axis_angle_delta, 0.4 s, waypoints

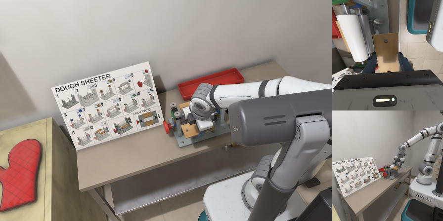R 328 159 909, 24 2 -97, -97 -1 -24, 55. Base. Camera -227 367 1697, 65 -11 -75, -28 -95 -10

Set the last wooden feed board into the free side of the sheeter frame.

position: 3.8 -3.9 -3.3; rotation: -0.38 -0.93 -0.03 2.0; gripper: 4.5
base: 0.0 0.0 0.0
